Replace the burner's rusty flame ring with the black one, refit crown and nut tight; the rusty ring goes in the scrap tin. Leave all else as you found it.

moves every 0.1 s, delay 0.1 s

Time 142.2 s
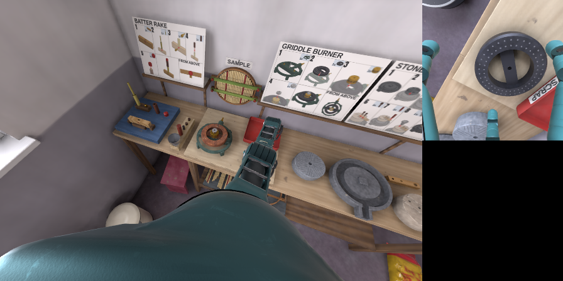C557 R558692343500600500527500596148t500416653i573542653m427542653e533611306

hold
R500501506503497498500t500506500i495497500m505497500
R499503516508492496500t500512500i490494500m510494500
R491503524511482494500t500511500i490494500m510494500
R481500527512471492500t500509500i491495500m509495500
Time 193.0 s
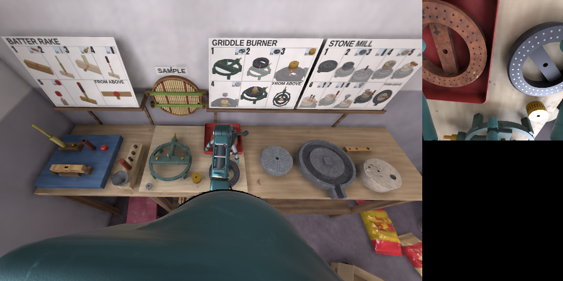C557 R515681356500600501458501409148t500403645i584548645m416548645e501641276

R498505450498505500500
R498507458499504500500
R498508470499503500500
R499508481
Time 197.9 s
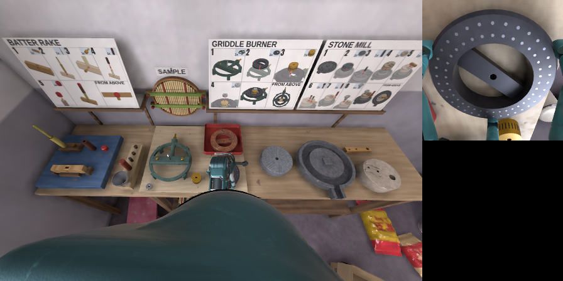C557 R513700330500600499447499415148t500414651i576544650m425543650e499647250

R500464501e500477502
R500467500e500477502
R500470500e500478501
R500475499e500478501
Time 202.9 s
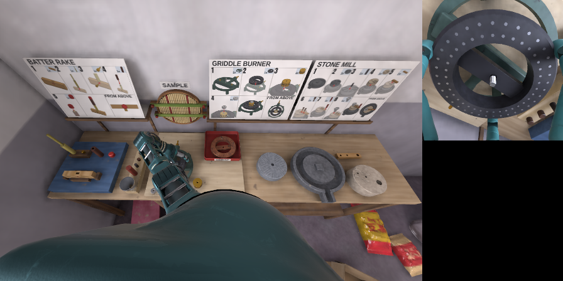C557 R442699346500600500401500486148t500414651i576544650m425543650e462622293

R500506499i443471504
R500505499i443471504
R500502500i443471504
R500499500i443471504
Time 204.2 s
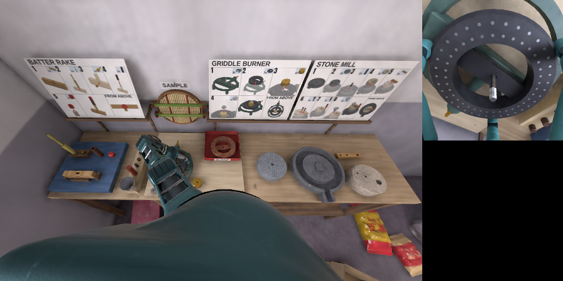C557 R441704347499600500401499487148t500412649i579545649m423545649e460618296

Rt500498500i501500499m499501500
R500498499t500492496i508504494m494504496
R501496499t500488492i516509489m490506492
R501493499t500491493i513507491m493504493
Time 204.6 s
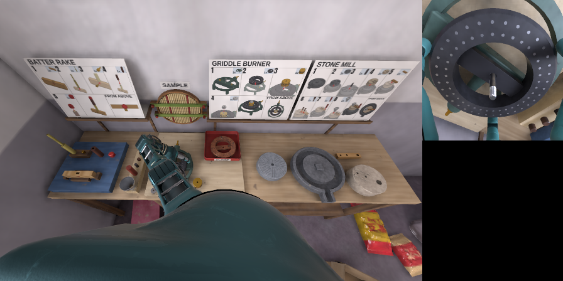C557 R441703346500600500401500487148t500406648i583548645m419547648e460619296

R501489500t500497496i505503496m497502496
R500485500i498499501
R500482500t500501500i496498502
R500485500t500500501i496498503
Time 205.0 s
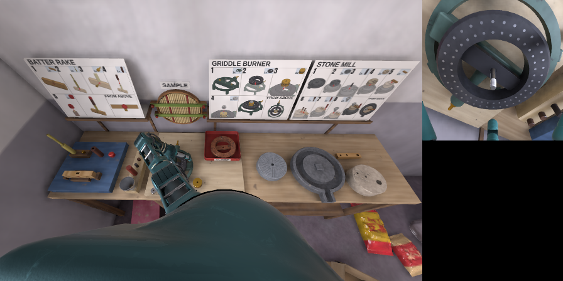C557 R441698346500600500401500487148t500400642i591552640m414550642e462622293

R500492500i496498503
hold
hold
R500500500m500500501
R503496498500497500500t500506504i495497504m503498503
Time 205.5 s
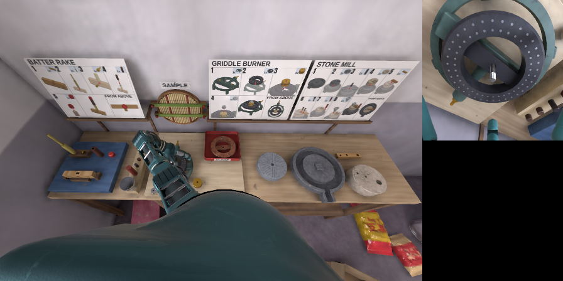C557 R441695346500600500401500486148t500400643i586550643m414550642e463623292

R509490494500492500500t500512508i490494508m508495507
R517486489500484500500t500512508i489494508m511494508
R525484484500475500500t500510505i489494506m511494507
R530483481500468500500t500508502i489493503m511494504
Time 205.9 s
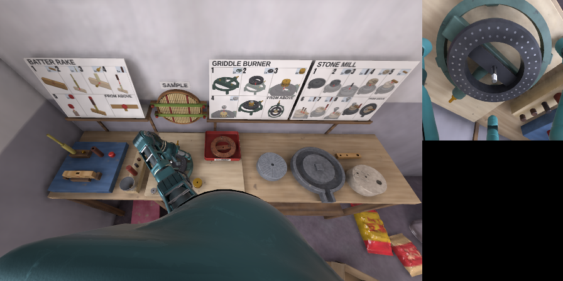C557 R445692344500600500403500475148t500411650i579545649m420546648e467629287

R535482478500460500500t500507501i490494502m510494502
R538483476500453500500i491495501m509495501
R541486475500449500500t500504500i489494500m510494500
R541490474500450499500t500506500i490494500m510494500
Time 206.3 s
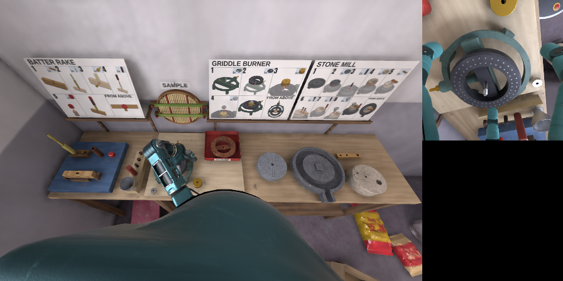C557 R458685336499600500429499429139t500420653i566538653m433538652e482642270

R539497476501456499500t500510500i490494500m510494500
R533505479501464500500t500510500i490494500m511494500
R523516486500475500500t500509500i490494500m511494500
R512526492500484500500t500508500i490494500m511494500
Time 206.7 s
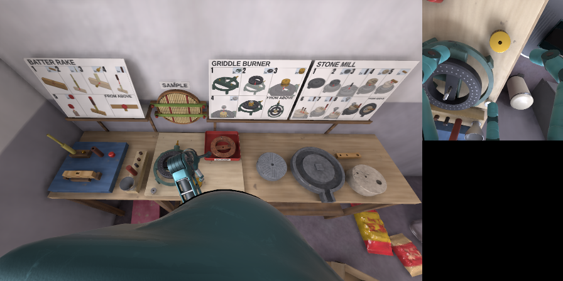C557 R473683326500600500484500401112t500431653i553531653m446531652e496647251

R505535497500492500500t500508500i490494500m511494500
R501539500t500509500i490494500m511494500
R500533500t500510500i496498500m504497500
R500524500t500510500i496497500m504498500
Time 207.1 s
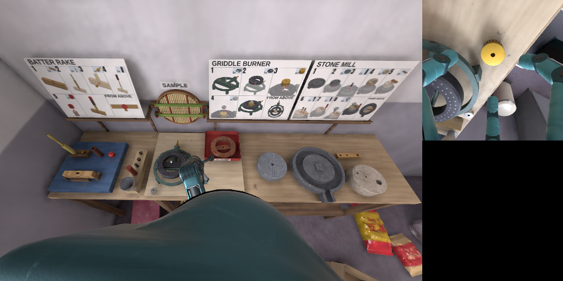C557 R476696324500600500499500400086t500441653i541524653m459524652e499647245

R500512500t500509500i497498500m503498500
R500505500t500511500
Rt500508499i489494498m511494498
Rt500501500i499499500m501499500
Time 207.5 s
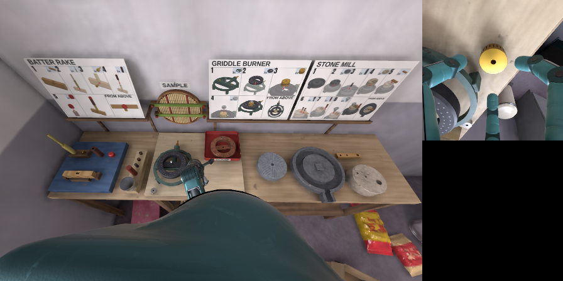C557 R476703324500600500499500400071t500454653i537521653m463521652e499647244

R500500500t500503500i498499500m502499500
R500507500t500501500i504502501m496502501
R501515500
R501524500
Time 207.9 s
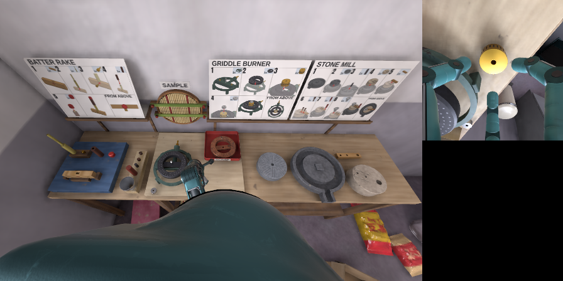C557 R476704324500600500499500400062t500459652i533519652m467519652e499647244

R500528500
R500525500
R500518500
R500510500
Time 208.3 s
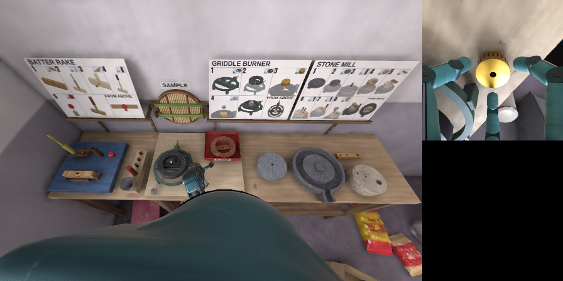C557 R476714324500600500499500400065t500458652i535520653m465520653e499647245

hold
hold
hold
Rt500505500i495497500m504497500
hold
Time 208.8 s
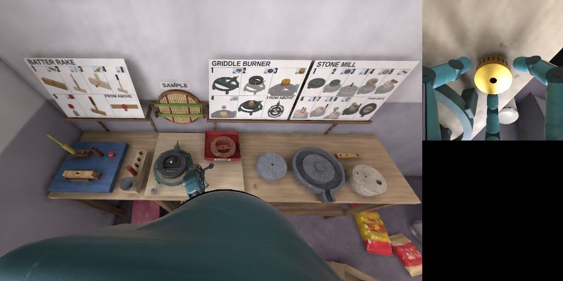C557 R476717324500600500499500400065t500458652i535520653m465520653e499647245

Rt500505500i495497500m504497500
Rt500505500i495497500m504497500
Rt500505500i495497500m504497500
Rt500505500i495497500m504497500
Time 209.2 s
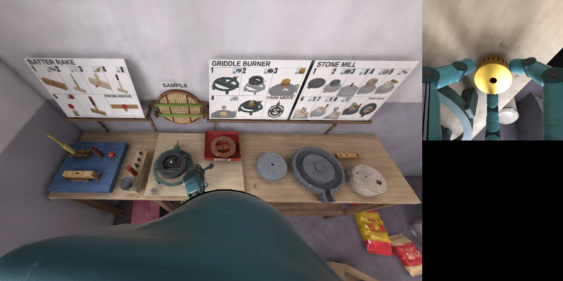C557 R476717324500600500499500400053t500465652i530517653m470517653e499647245

Rt500505500i500500499m504497500
Rt500505499i492495497m507496498
R500500500t500511496i484491493m515492494
Rt500516494i477487490m521488490
R500495500t500516494
R500486500
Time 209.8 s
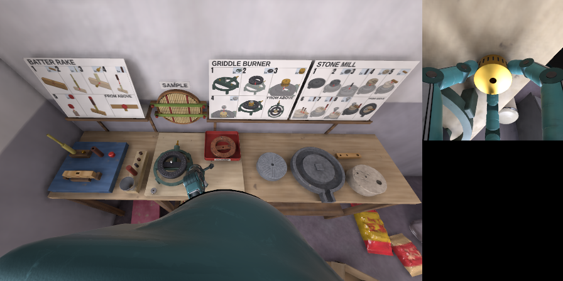C557 R477717324500600500499500400046t500469652i527516652m473516652e499647245

R498474502
R494463504
R486457509
R475457515
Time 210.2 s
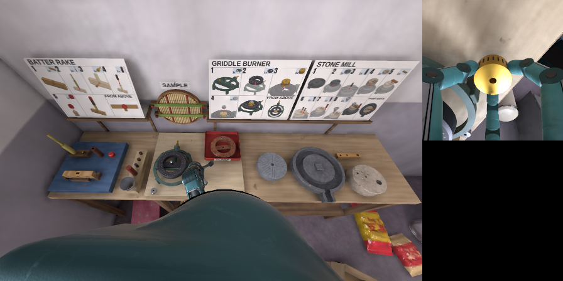C557 R476707324500600500499500400046t500469652i527516652m473515652e499647245

R466461522
R459466526
R457472528
R456478527
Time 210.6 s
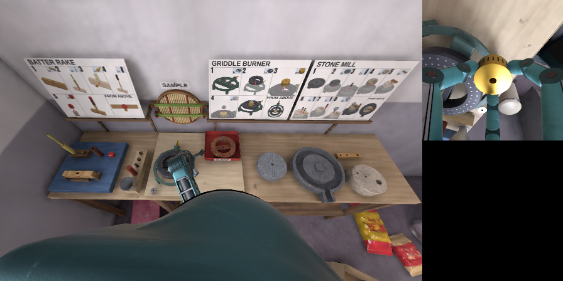C557 R463692332500600500499500400046t500469652i527516652m473515652e493646257

R460484525
R465489522
R473494517
R480500512
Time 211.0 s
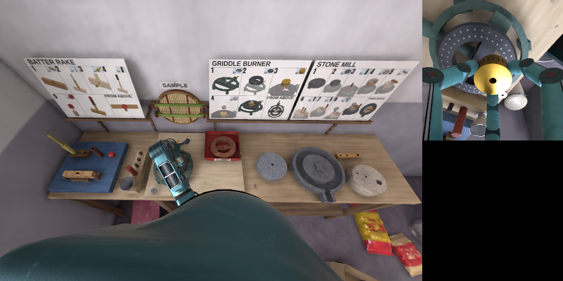C557 R447685343500600500499500400046t500469652i527516652m473515652e482641271

R489503507
hold
R499499500
hold
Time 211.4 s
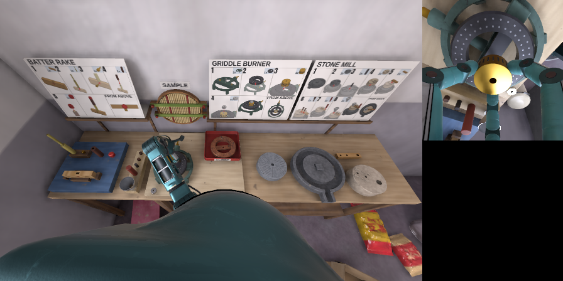C557 R441685346500600500499500400046t500469652i527516652m473515652e478639275

hold
R500503500
R500507500
R501508500
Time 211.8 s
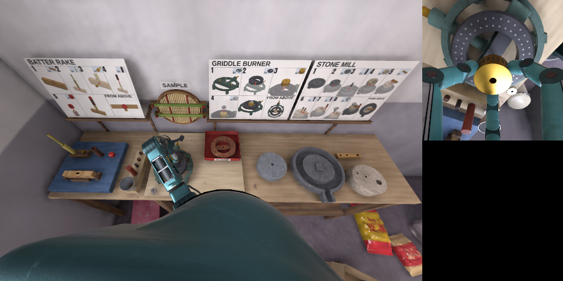C557 R441686346500600500499500400046t500469652i527516652m473515652e478639275

R501507500
R500506500
R500505500
R500503500
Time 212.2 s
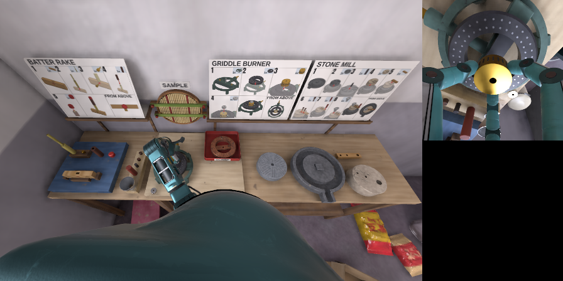C557 R441689346500600500499500400046t500469652i527516652m473515652e478639275

hold
hold
hold
R500506499
R500514499
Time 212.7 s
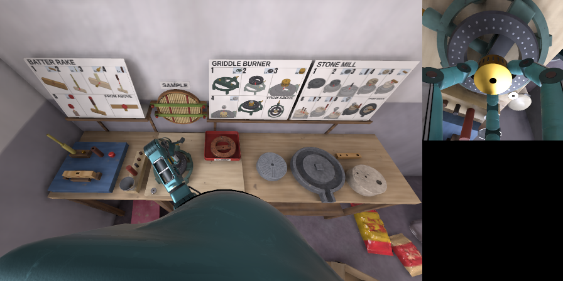C557 R441690346500600500499500400046t500469652i527516652m473515652e478639274

R500518499
R500516500
R500513500t500516494i479488491m520490491
R501509500m520490491
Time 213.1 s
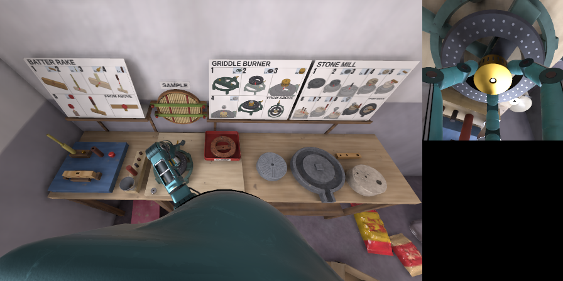C557 R441696346500600500499500400046t500469652i527516652m473515652e479639274

Rm520490491
Rm520490491
Rm520490491
Rm520490491
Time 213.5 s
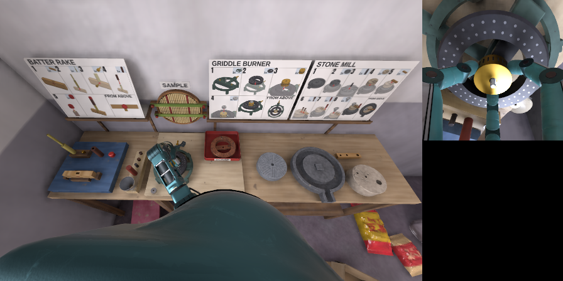C557 R441699346500600500499500400046t500469652i527516652m473515652e479639274

R500501500t500512496i484491494m516492494
Rt500504499i494497499m506497499
R500500500t500499500i501500500m499500500
R500499500t500499500
Rt500499500i501501500m499501500
R500499500t500498500i502501500m498501500
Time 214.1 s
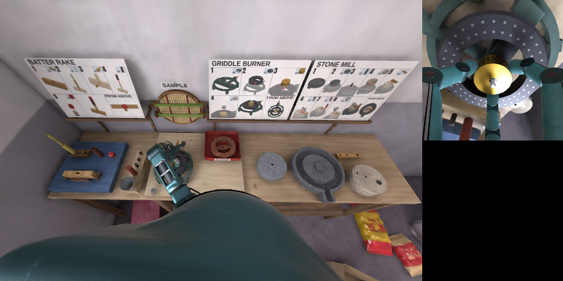C557 R441699346500600500499500400050t500467652i529517653m472516653e478639274

R500496500t500494500i505503500m495503500
R500487499m495503500
R500478499
R500472499
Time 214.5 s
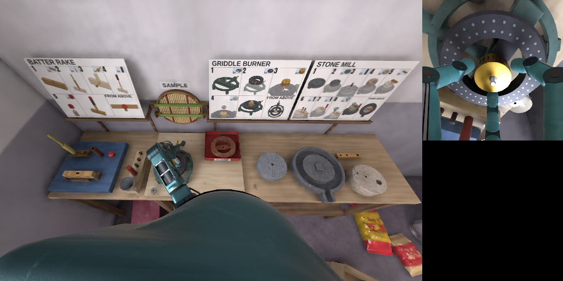C557 R441696346500600500499500400059t500462653i533519653m468519653e479639274

R498472498499498500500
R492481490499496500500
R484492480500493500500
R475507467500487499500
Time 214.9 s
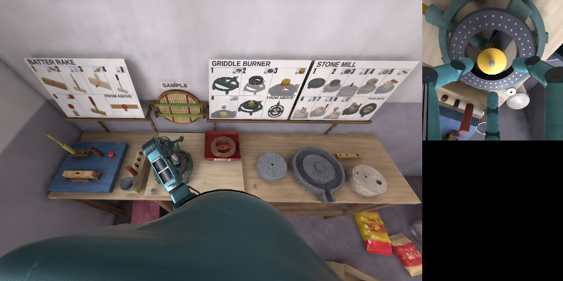C557 R440686345499600500501500400062t500461653i534520653m466520653e478639274

R469518458500481500500
R466526454500477500500
R467529455500476500500
R470529460499479500500
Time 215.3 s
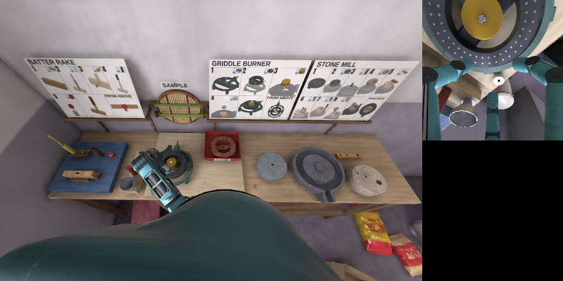C557 R428692329500600500525500403062t500461653i534520653m466520653e479642266

R474527466499483501500
R481522475500489501500
R488517483500493501500
R495509492
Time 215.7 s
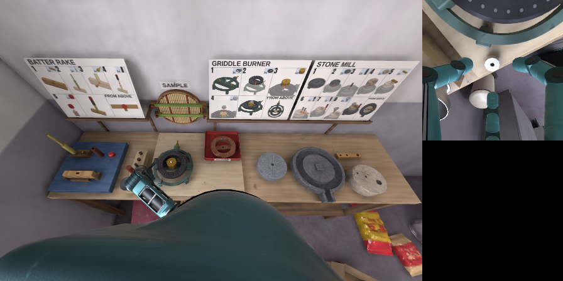C557 R417703315501600500548500412062t500461653i534520653m466520653e479643260

hold
R500500500
hold
R500501500t500503500i497498500m503498500
R500508500t500505500i495497500m505497500
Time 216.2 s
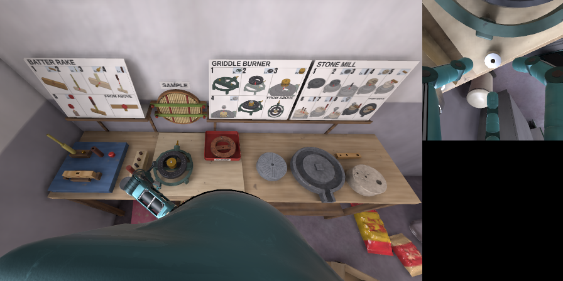C557 R416705313500600500551500414062t500461653i534520653m466520653e478643260

R500516501t500505500
R501524501t500505500i495497500m505497500
R501528501t500504499i494497498m505497498
R501525501t500502500i498499500m502499500
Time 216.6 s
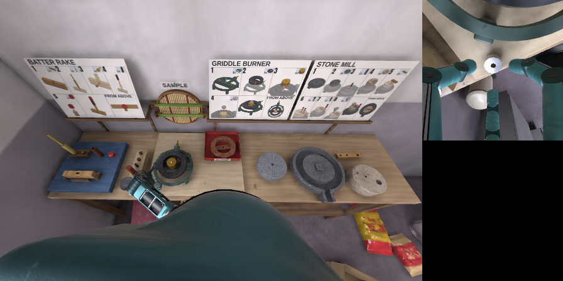C557 R416711313500600500551500414051t500467652i529517653m471517653e478643260

R500517501
R500508500
hold
hold
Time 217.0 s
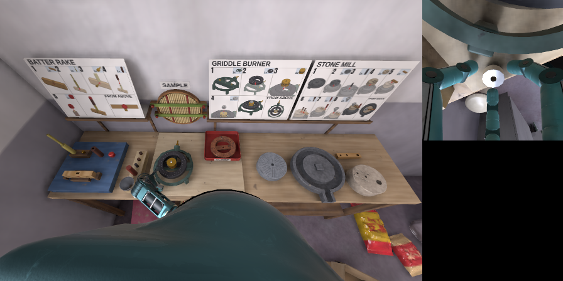C557 R416719314500600500551500414046t500469652i527516653m473516653e477642261

Rt500503500i497498500m503498500
R500500500t500505500i495497500m505497500
Rt500505500
Rt500505500i495497500m505497500
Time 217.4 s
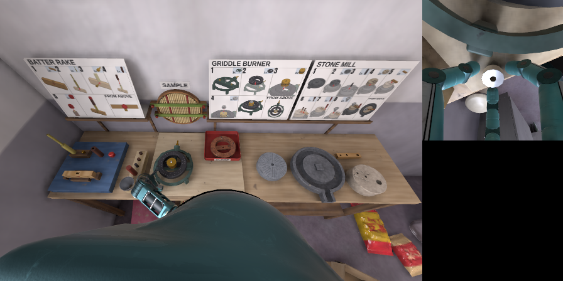C557 R416719313500600500550500414039t500472652i524514653m476514653e477642261

Rt500505500i495497500m505497500
Rt500505500i495497500m505497500
Rt500505500i498499500m505497500
Rt500501500i497499499m502499499
Rt500506497i490494495m510494495
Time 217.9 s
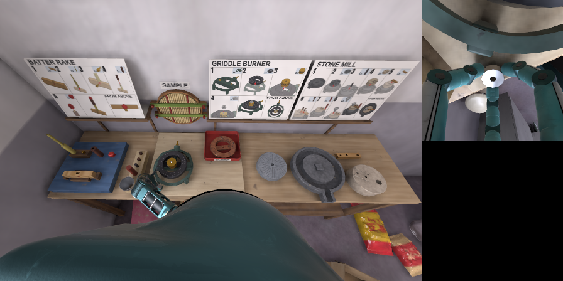C557 R416719314500600500550500414029t500478653i520512653m480511653e476642261

Rt500512493i482490490m517490490
R500499500t500516492i478487488m521488488
R500491500500501500500
R501480502
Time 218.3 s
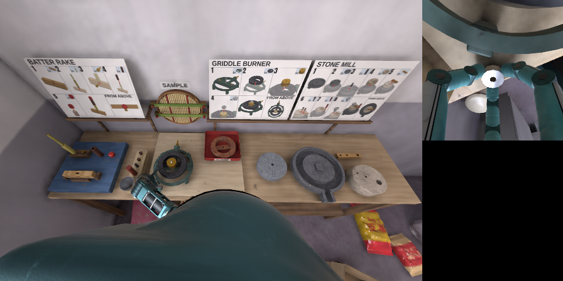C557 R416719313500600500550500414026t500479651i519511652m482511652e477642261

R506468508500502500500
R511459515500504500500
R518456523500506500500
R523458530500507500500
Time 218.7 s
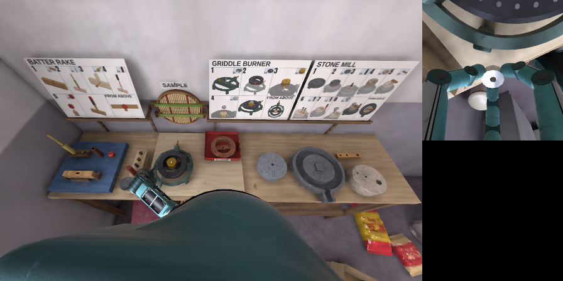C557 R418707317500600500547500412026t500479651i519511652m482511652e479643261

R526463535499508499500
R527467538499508499500
R528473539500507499500
R529478538500506500500
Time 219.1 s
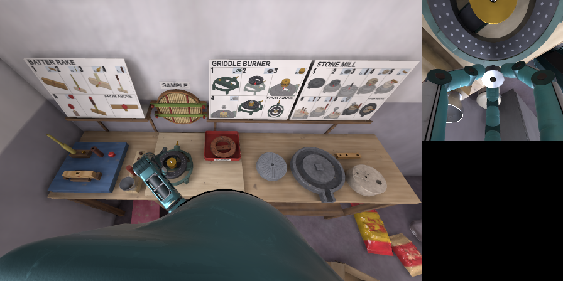C557 R428691330500600499538500407026t500479651i519511652m482511652e480642266

R526486533500505500500
R521494528500504500500
R514503518
R508507511501501499500
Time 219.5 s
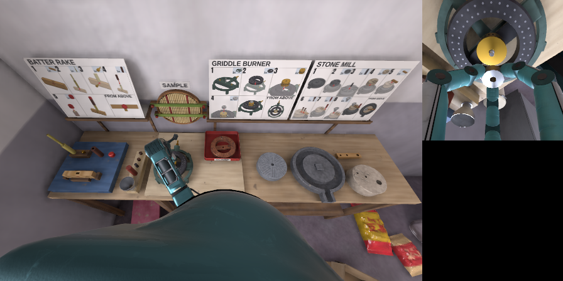C557 R439685343499600499531499405026t500479651i519511652m482511652e480640273

R503507504
hold
hold
hold
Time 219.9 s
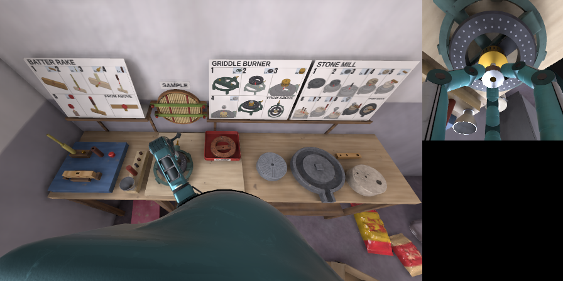C557 R441688346500600500530500405026t500479651i519511652m482511652e481640274

R501503500
R501507500
R501508500
R500507500
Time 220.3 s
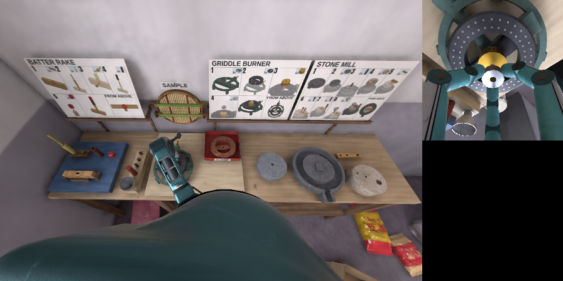C557 R441689346500600500530500405026t500479651i519511652m482511652e481640274

R500507500
R500507500
hold
hold
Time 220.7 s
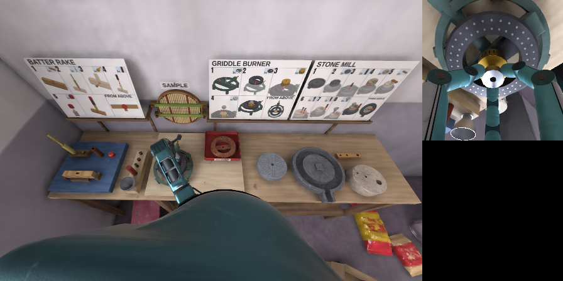C557 R441692346500600500530500405026t500479651i519511652m482511652e481640274

R500500500
hold
R500500500500504500500
R500500500500524500500
R500501500500545500500
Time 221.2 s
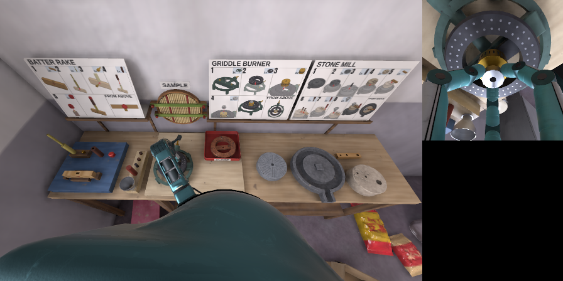C557 R441692346500600500528500404026t500479651i519511652m482511652e481640274

R500501500500557500500
R500500500500559500500
R500500500500560500500
R500500500500556500500
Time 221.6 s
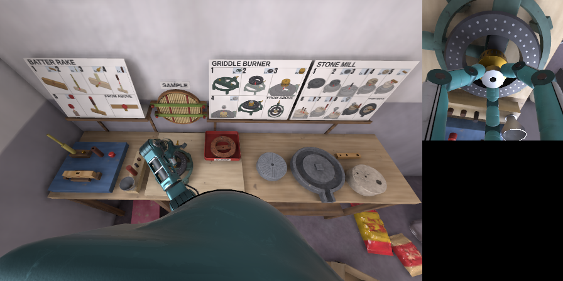C557 R441692346499600499459499409026t500479652i519511652m482511652e474637278

R500500500501536499500
R500500500500514499500
hold
R500500500500500500500
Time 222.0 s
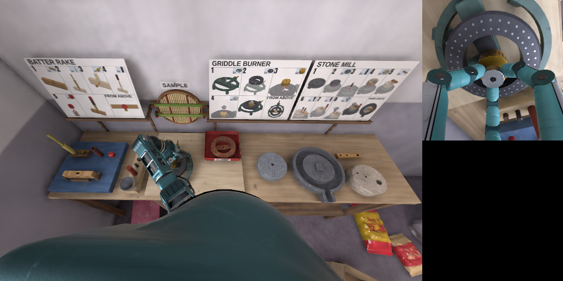C557 R441692346500600500419500442026t500479652i519511652m482511652e468631284

hold
hold
R498500499t500511496i484491492m516491492
R497500498t500504499i494497498m506497498
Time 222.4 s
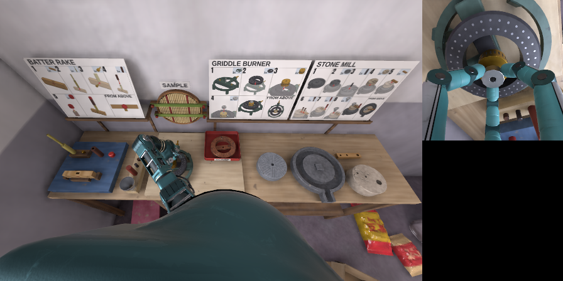C557 R441692346500600500419500442026t500479652i519511652m482511652e468631284

R495500497t500500499i501500500m499500500
R494499495t500499499i501501500m499501500
R492499494t500499499i502501500m498501500
R492499492t500501499m497501500
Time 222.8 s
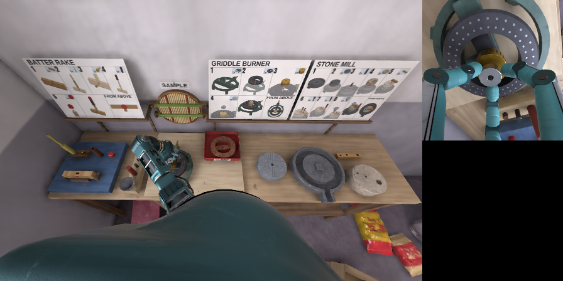C557 R440692345500600501418500442031t500473653i520511652m481511652e467631283

R495500487t500500499i506503500m494503500
R498501482499500501500t500498498i508505500m492505500
R495501479t500500498
R489500480t500502498
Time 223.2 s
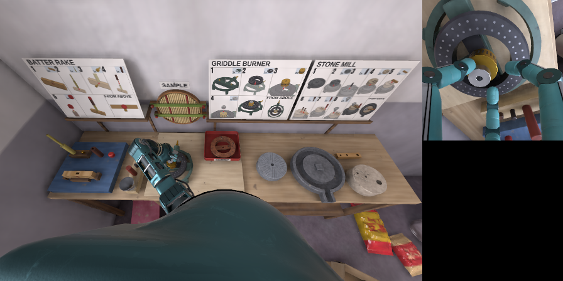C557 R439692340500600500418500442048t500463653i526515653m474515652e467633281

R482500486m498501500
R476500495t500506498
R476500508t500507498
R480499519t500505499
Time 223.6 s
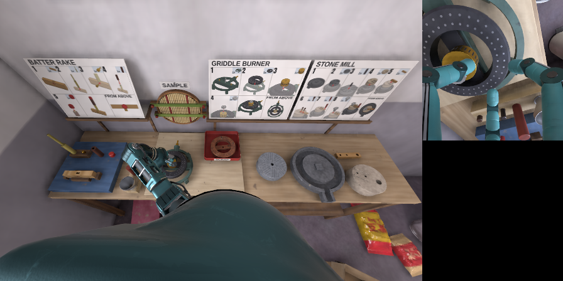C557 R432692336500600500418500443050t500466651i529517653m471516652e465633280

R492500524
R504501523t500498501
R515500516t500497502
R520500508t500494503
